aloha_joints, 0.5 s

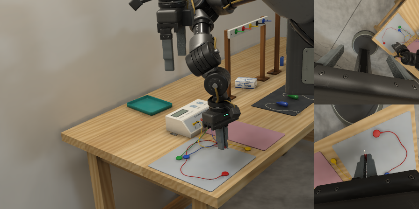R joints 75 25 -124 121 -57 -28 36, 317 -186 70, -6 3 -100, 59 81 0, 4. L joints 135 7 -115 125 -50 27 -152, 382 62 427, 0 0 -100, 0 -100 0, 110. Torso joints 885. Camera 127 1011 713, 29 -88 -38, -96 -28 -8
[2.354, 0.123, -2.005, 2.177, -0.865, 0.467, -2.661, 1.00, 1.314, 0.431, -2.172, 2.105, -1.003, -0.493, 0.632, 0.04, 0.885]

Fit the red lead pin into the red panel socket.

[2.355, 0.124, -2.006, 2.177, -0.865, 0.468, -2.662, 1.00, 1.367, 0.490, -2.183, 2.122, -1.127, -0.497, 1.303, 0.00, 0.884]
